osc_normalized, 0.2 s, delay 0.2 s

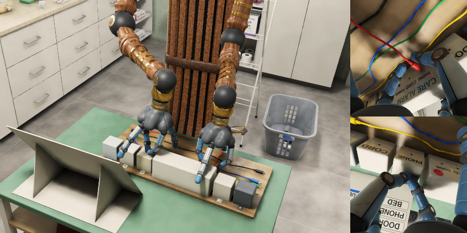R 661 -12 956, 16 -13 -98, 63 77 0, 0, tips 0 -7 179, 120 0 175, 0 7 179, -120 0 175. L 623 221 908, 20 -3 -98, 16 99 0, 20, tips 0 20 179, 145 0 158, 1 -20 179, -145 0 159. Camera 1743 361 1854, -81 -21 -55, -28 96 5

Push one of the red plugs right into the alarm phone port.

[0.000, -0.001, 0.000, 0.000, 0.000, 0.000, 1.00, 0.000, 0.000, 0.000, 0.000, 0.000, 0.000, 0.000, 0.000, 0.000, 0.000, 0.000, 0.000, 0.002, 0.008, -0.005, -0.008, 0.010, 0.014, 0.79, 0.000, 0.000, 0.000, 0.000, 0.000, 0.000, 0.000, 0.000, 0.000, 0.000, 0.000, 0.000]
